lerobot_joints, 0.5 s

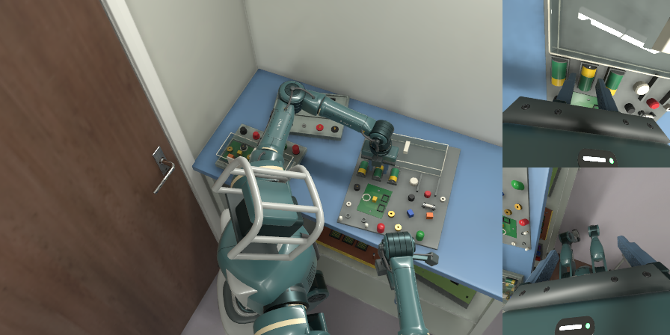R joints 116 38 -87 119 -62 97 -97, 334 -113 1103, 0 0 -100, 0 -100 0, 110. L joints 96 66 -106 104 -90 79 -84, 440 342 894, 0 0 -100, 86 -52 0, 37. Torso joints 377. Base. Camera 93 -585 2477, -4 55 -84, 98 -15 -15
{"right_j1.pos": 116.3, "right_j2.pos": 38.3, "right_j3.pos": -86.7, "right_j4.pos": 118.7, "right_j5.pos": -62.3, "right_j6.pos": 96.7, "right_j7.pos": -97.2, "right_grip.pos": 100, "left_j1.pos": 95.6, "left_j2.pos": 66.0, "left_j3.pos": -106.3, "left_j4.pos": 103.6, "left_j5.pos": -90.3, "left_j6.pos": 78.5, "left_j7.pos": -83.8, "left_grip.pos": 34, "t1.pos": 377.1, "forward.pos": 0.0, "left.pos": 0.0, "turn_left.pos": 0.0}

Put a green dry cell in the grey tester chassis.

{"right_j1.pos": 116.3, "right_j2.pos": 38.3, "right_j3.pos": -86.7, "right_j4.pos": 118.7, "right_j5.pos": -62.3, "right_j6.pos": 96.7, "right_j7.pos": -97.2, "right_grip.pos": 100, "left_j1.pos": 94.5, "left_j2.pos": 65.8, "left_j3.pos": -106.6, "left_j4.pos": 103.2, "left_j5.pos": -91.0, "left_j6.pos": 77.3, "left_j7.pos": -83.7, "left_grip.pos": 0, "t1.pos": 377.1, "forward.pos": 0.0, "left.pos": -0.1, "turn_left.pos": 0.0}
